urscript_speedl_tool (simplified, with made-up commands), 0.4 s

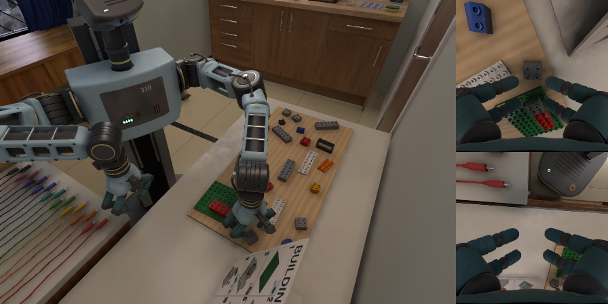R -270 575 403, 0 100 0, 46 0 89, 32, tips 19 -24 109, 19 24 109, -19 24 109, -19 -24 109. L 46 644 361, 0 100 0, -85 0 -52, 33, tips 19 24 109, 19 -25 109, -19 -24 109, -19 24 109. Base. Camera 1451, -1 69 72, 100 2 0

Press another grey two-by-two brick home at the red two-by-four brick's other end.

right: speedl(in_tool([0.000, 0.000, 0.000, 0.00, 0.00, 0.00]), a=5)
right: rq_move(181)
right: set_thumb([0.000, 0.000, 0.000])
right: set_index([0.000, 0.000, 0.000])
right: set_middle([0.000, 0.000, 0.000])
right: set_ring([0.000, 0.000, 0.000])
left: speedl(in_tool([-0.002, 0.001, 0.047, 0.00, 0.00, 0.00]), a=5)
left: rq_move(204)
left: set_thumb([0.000, -0.011, 0.000])
left: set_index([0.000, 0.012, -0.002])
left: set_middle([0.000, 0.013, 0.000])
left: set_ring([0.000, -0.012, 0.002])
set_base([0.000, 0.000, 0.000])
